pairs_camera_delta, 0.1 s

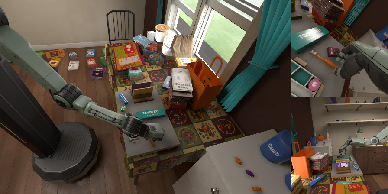R 35 234 867, -8 65 76, 93 -21 28, 28, tips 19 33 149, 31 79 149, 8 80 149, -13 49 80. Base. Camera 1655, 8 -65 -75

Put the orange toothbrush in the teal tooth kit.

position x=-1 y=+11 z=+12 rotation rx=+0.0 ry=+0.2 rz=-0.1 grip=+1 thumb thumb_x=+0 thumb_y=+0 thumb_z=+0 index index_x=+0 index_y=+0 index_z=+0 middle middle_x=+0 middle_y=+0 middle_z=+0 ring ring_x=+0 ring_y=+0 ring_z=+0
